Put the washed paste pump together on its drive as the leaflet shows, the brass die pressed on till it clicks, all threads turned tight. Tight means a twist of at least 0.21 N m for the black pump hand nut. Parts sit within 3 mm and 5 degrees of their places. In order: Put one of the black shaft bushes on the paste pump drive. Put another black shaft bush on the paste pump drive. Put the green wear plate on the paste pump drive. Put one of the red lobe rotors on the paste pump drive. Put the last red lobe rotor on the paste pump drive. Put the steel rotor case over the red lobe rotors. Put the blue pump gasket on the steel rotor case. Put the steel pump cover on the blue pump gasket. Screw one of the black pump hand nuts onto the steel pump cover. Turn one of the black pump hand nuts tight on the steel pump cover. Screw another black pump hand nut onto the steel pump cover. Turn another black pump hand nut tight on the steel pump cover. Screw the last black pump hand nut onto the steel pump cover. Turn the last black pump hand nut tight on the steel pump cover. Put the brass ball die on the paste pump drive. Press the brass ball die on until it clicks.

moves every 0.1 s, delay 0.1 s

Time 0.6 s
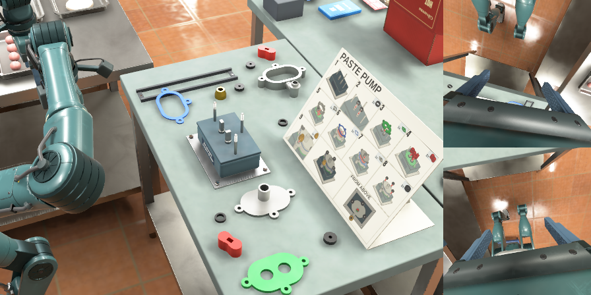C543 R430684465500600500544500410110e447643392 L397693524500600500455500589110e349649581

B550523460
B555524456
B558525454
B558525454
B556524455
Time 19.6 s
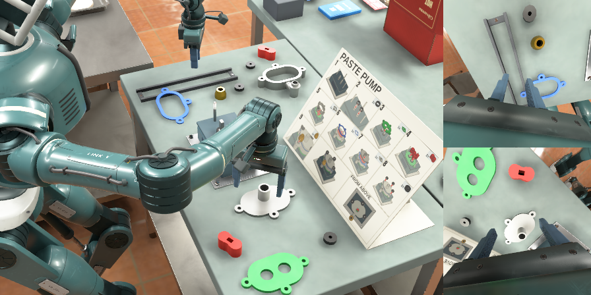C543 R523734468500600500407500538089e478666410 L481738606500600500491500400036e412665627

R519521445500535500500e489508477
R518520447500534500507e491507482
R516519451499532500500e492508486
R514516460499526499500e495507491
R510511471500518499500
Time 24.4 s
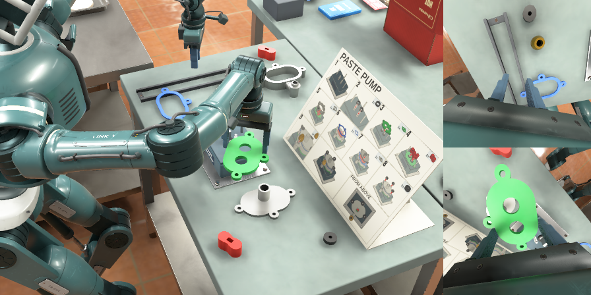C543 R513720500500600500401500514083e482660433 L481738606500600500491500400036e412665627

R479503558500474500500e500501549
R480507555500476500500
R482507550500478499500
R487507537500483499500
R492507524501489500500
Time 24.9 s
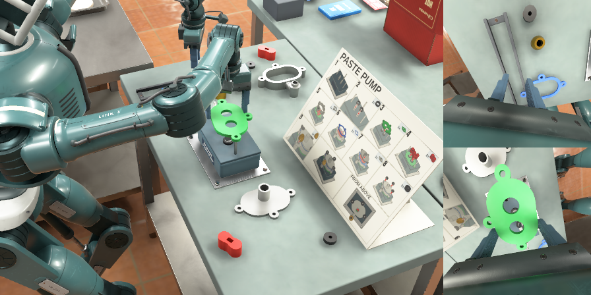C543 R503722527500600499404500472083e482662455 L481738606500600500491500400036e412665627

R496504512501495500500
hold
hold
hold
hold
R500502499
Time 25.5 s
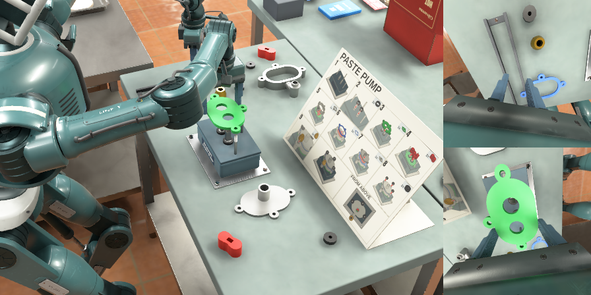C543 R500724534500600500407500463083e480663461 L481738606500600500491500400036e412665627

R500505498500499501500
R500506499
R500506500
R500506500
R500505500
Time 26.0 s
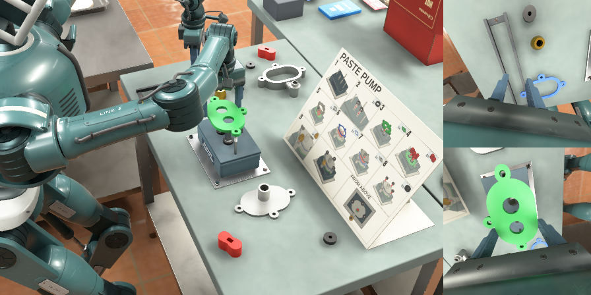C543 R500726534499600500408499462083e481665460 L481738606500600500491500400036e412665627

R500505500
R500505500
R500504500
R500501500
hold
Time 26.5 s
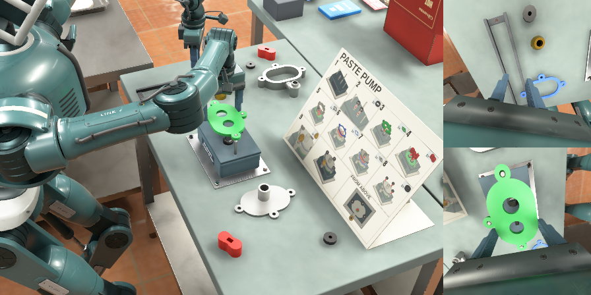C543 R500729534499600500408499462083e481666460 L481738606500600500491500400036e412665627

hold
hold
R500507500
R500515500
R500520500
R500521500
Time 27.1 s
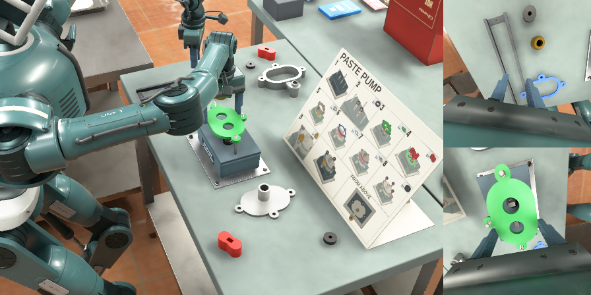C543 R500733534499600500407499462083e481669461 L481738606500600500491500400036e412665627

R500520500
R500517500
R500513500
R500509500
R500504500
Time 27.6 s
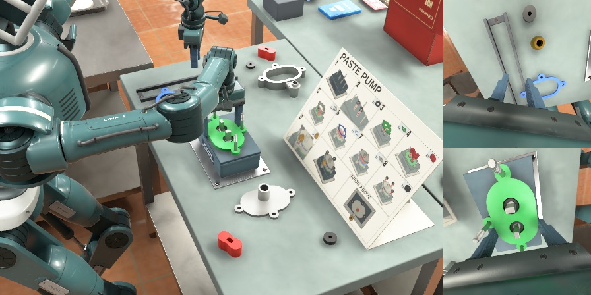C543 R500742534499600500407499462083e481673461 L481738606500600500491500400036e412665627

hold
hold
R499502500500500500513
hold
hold
hold
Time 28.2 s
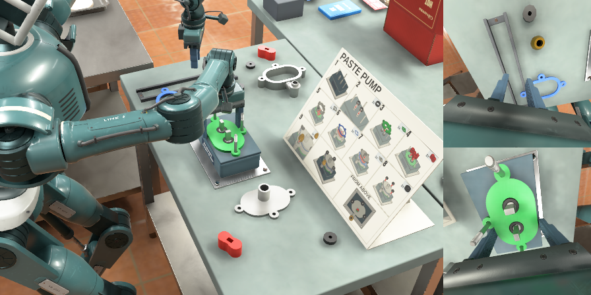C543 R500743534499600500407500462096e481674461 L481738606500600500491500400036e412665627

R500495500
R500485500
R500473500
R500464500
R501461494500499500496
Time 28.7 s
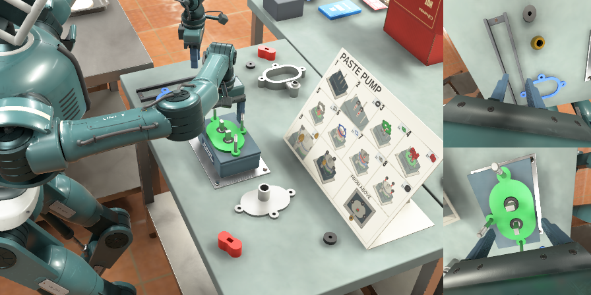C543 R500737534499600500407500462096e481671461 L481738606500600500491500400036e412665627

R501462483500498500500
R501470468500496500489
R502484451499493500500
R503495441500490501491
R503503437500490501500e499497441
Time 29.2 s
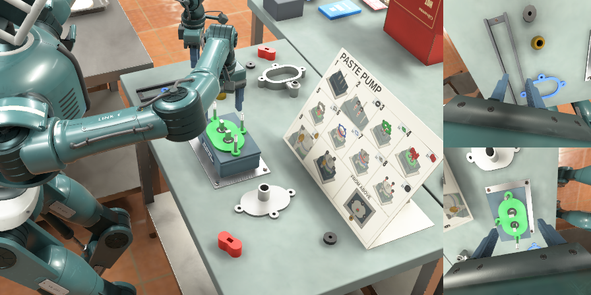C543 R501720517500600500411500454078e483661439 L481738606500600500491500400036e412665627

R502510438499490500494
R502517440499491500500
R502524441499491501495
R502527443500491501500
R502529444500491501495
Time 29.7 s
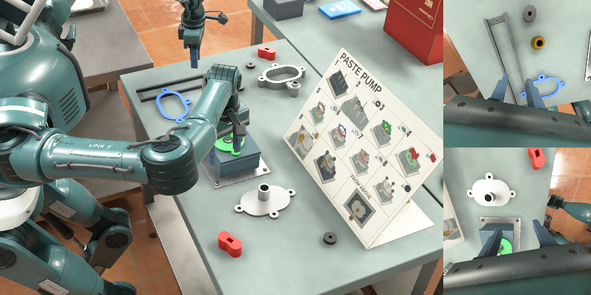C543 R503726487500600500420500440063e479664415 L481738606500600500491500400036e412665627

R502528444500491500500
R502527446500492500496
R502525450499493500500e477508466
R501521459499494500500
R501514471500495500500
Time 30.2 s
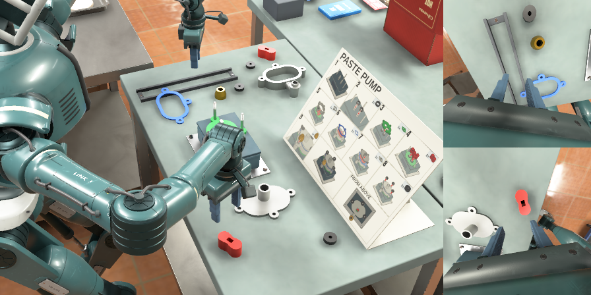C543 R504742457500600500430500428054e467671392 L481738606500600500491500400036e412665627

R501508483500497500500
R501503493
R500501499499500500497
hold
hold
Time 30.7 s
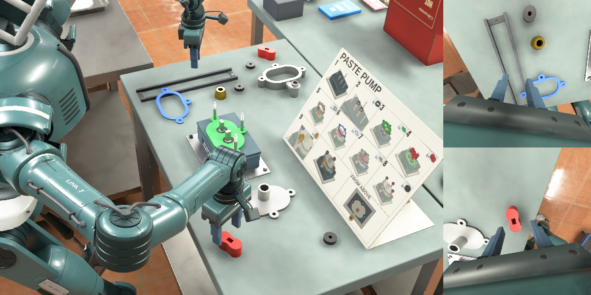C543 R505746448500600500434500425051e463673387 L481738606500600500491500400036e412665627

hold
hold
R503508501
R506516502
R505521502
R503521501
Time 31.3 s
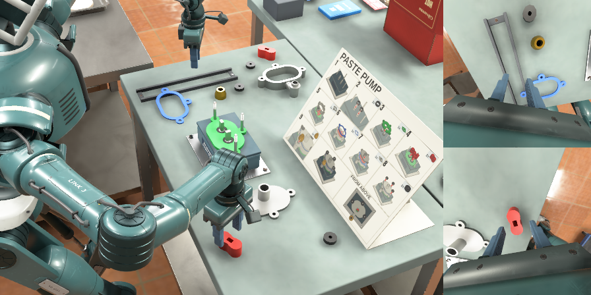C543 R506750449500600500434500425051e465675389 L481738606500600500491500400036e412665627

R501518500501500500500
R500515500
R500509500500500500500
hold
hold
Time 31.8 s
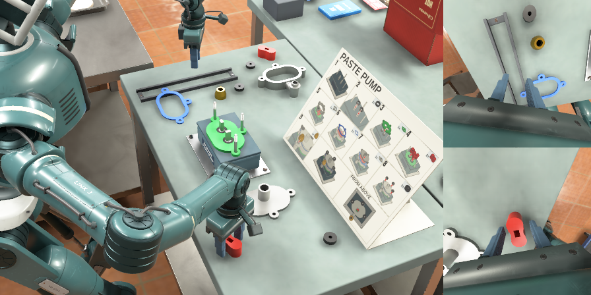C543 R507758449500600500434500425051e466678390 L481738606500600500491500400036e412665627

R500499500500500500460
R500499500500500500460
R500500500500500500460
R500500500500500500460
R500500500500500500467
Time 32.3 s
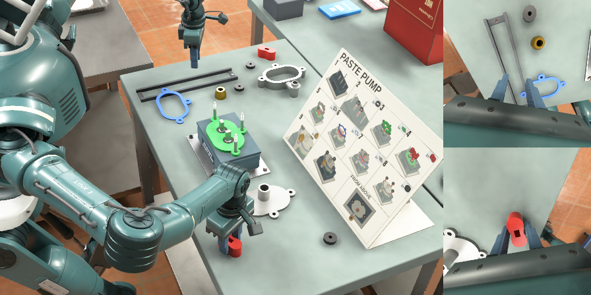C543 R507758449500600500434500425028e466678390 L481738606500600500491500400036e412665627

hold
hold
hold
R500490502500499500500
R500480508500497500500
R500474523500490500500
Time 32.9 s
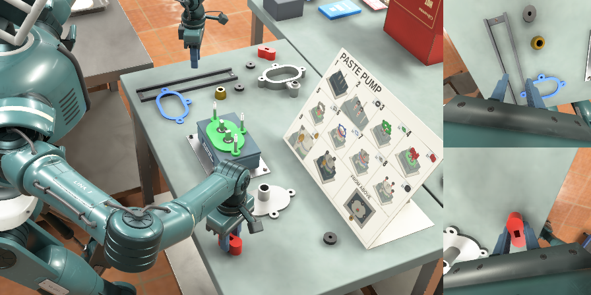C543 R507755450500600500435500424026e466677390 L481738606500600500491500400036e412665627

R499472539500483500500e517485523
R499470549500479500500
R499469553500477500500
R499469554500477500500
R500470554500477500500
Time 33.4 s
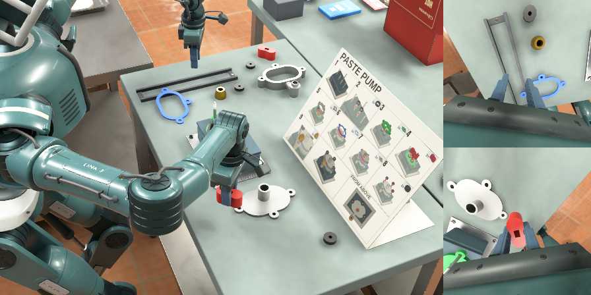C543 R506737477500600500469500405026e477669407 L481738606500600500491500400036e412665627

R500470554500477500500
R499470555500477500500
R499471556500476499500
R499476556500476499500e506489553
R499493553500477500500e503496551
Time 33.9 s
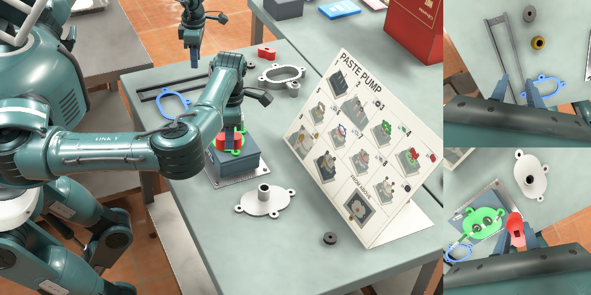C543 R505722507500600500514500401026e483663434 L481738606500600500491500400036e412665627

R500510547500480500500
R500518534501486499500
R501516520501491499500
R501510508
R500504502500499500500
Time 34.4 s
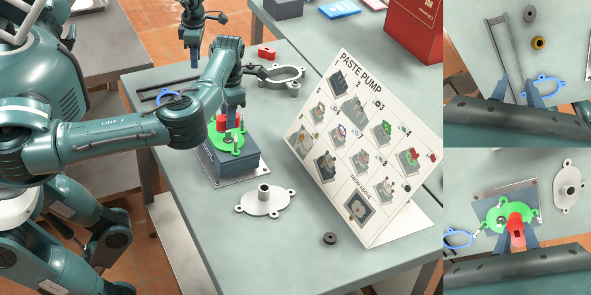C543 R505728523500600500537500407026e483667450 L481738606500600500491500400036e412665627

hold
hold
R501502499
R501504499
R500505499
R500505499
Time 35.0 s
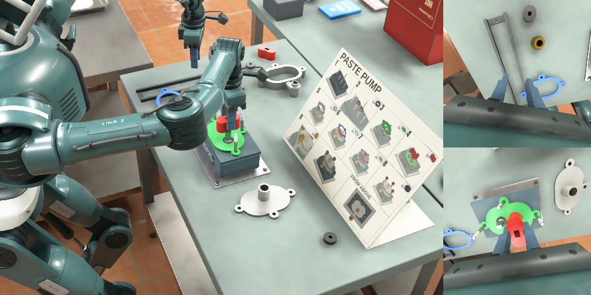C543 R505729523500600500537500407026e483668450 L481738606500600500491500400036e412665627

R500506500
R500506500
R500506500
R500506500
hold
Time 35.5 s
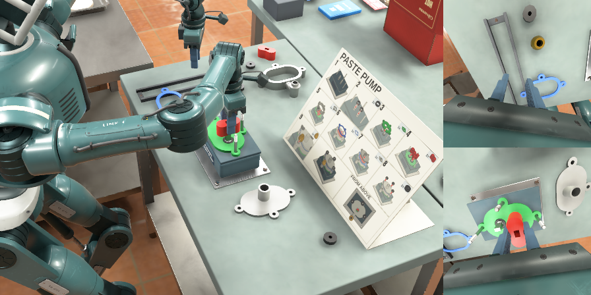C543 R505733523500600500537500407026e483670450 L481738606500600500491500400036e412665627

hold
hold
R500507500
R500514500
R500515500
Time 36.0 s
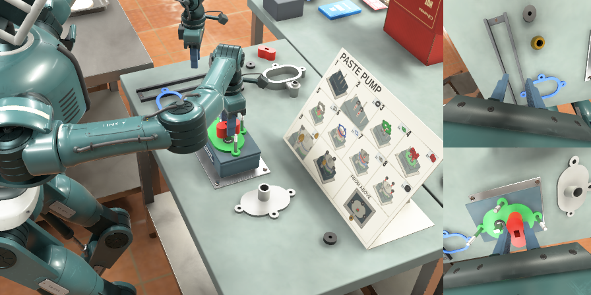C543 R505735523500600500537500407026e483671451 L481738606500600500491500400036e412665627

R500511500
R500506500
hold
hold
R500501500500500500511
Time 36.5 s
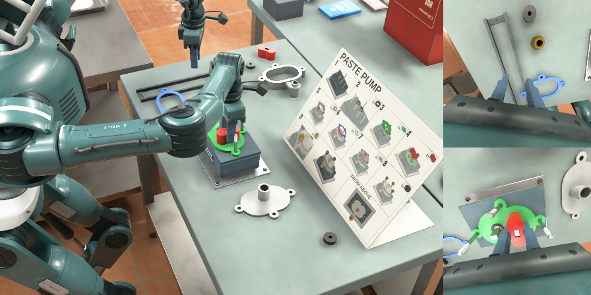C543 R505739523500600500537500407026e483673451 L481738606501600500491500400036e412665627

hold
hold
hold
R500494500
R500483500
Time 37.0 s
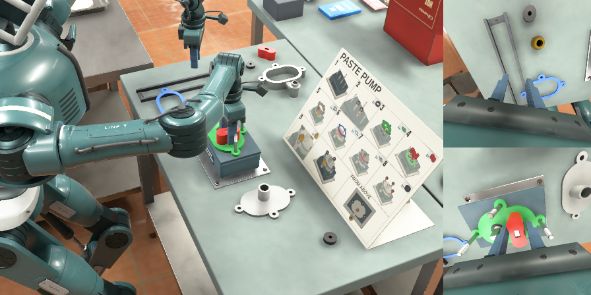C543 R505739523500600500537500407037e483673451 L481738606500600500491500400036e412665627

R500470500
R500459500
R500451500500501500500
R500446500500502500500
R500452500500502500500
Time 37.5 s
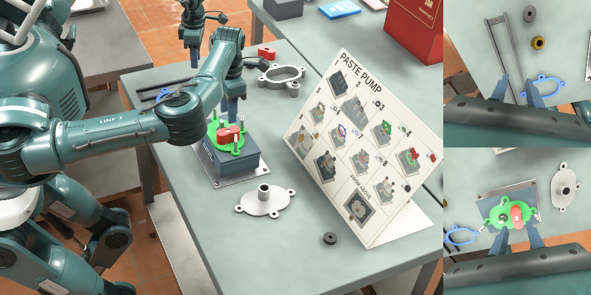C543 R505718523500600500536500407037e483664450 L481738606500600500491500400036e412665627

R500465501500502500500
R500479500
R500491500
hold
hold
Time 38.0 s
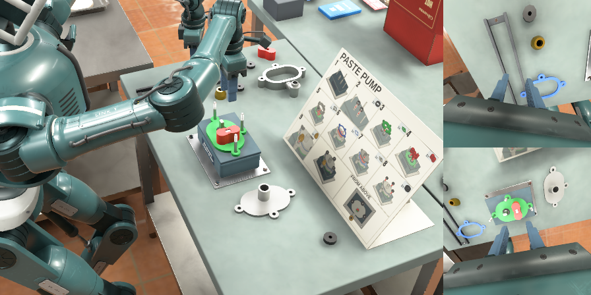C543 R505705523500600500534500406037e481656451 L481738606500600500491500400036e412665627

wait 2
B499501497
B498505487
B496510473
B495516459
B493521448
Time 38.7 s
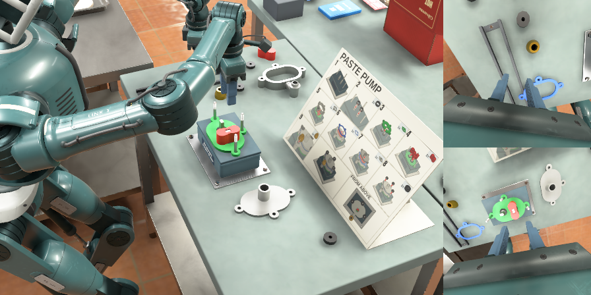C543 R505705519500600500529500404037e478656449 L486738603500600500485500401036e416665627

B492525439
B491527432
B492528428
B492528427
B492528429
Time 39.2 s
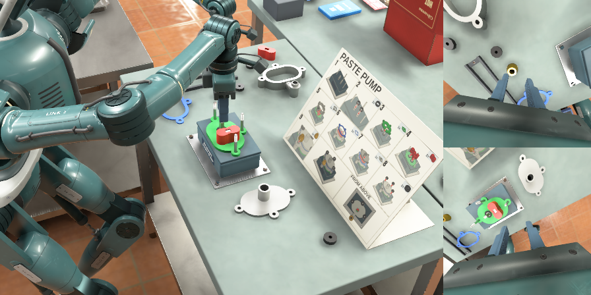C543 R501705501500600500502500400037e455656440 L506738586500600500459500409036e447665629

B492526435
B493522443
B494518453
B495514464
B497508478
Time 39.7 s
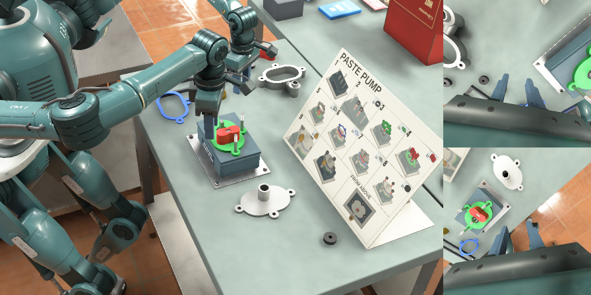C543 R495705488500600500481500402037e437656438 L517738571500600500441500419036e468665625

hold
hold
hold
hold
hold
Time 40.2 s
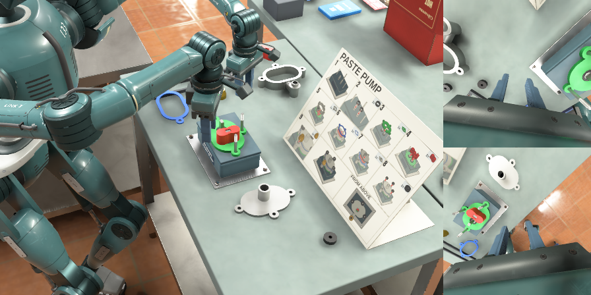C543 R494705487500600500480500402037e436656438 L517738570500600500440500420036e469665624

hold
R499505490500502500500 L503501509499500499500
R497511479500504500500 L506502521499499498503
R495518465500506500500 L509503533498498497500
R493523454500508500500 L512504543497498496503
R492527446500509500500 L515505551497498495500
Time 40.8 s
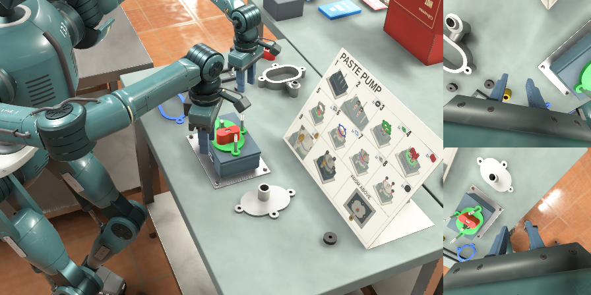C543 R493711476500600500473500404037e431660427 L520739581504600497441500419042e462668632

R492528444500510500500 L516506555497498495500
R493527446500509500500 L516506557496497495500
R494525451500508501500 L516506557496497495505
R495519463500507501500 L516505557497497494500
R497512475500505500500 L516506557497497494500
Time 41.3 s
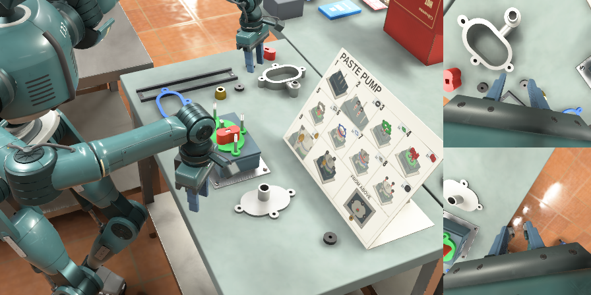C543 R489724449500600500459500409037e422667414 L528742608512599491445499417047e453674639

R498506488 L516506557497497494500
L516506556497498495504
L515505552497498495500
L514504546498498495500
R500500500 L511503534499498496500
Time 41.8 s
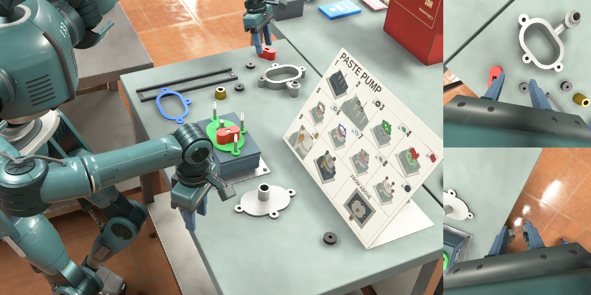C543 R488727443500600500455500411037e419669411 L537745642524596485449499414051e453676640

L508502522499499497500
L504501511
hold
hold
hold
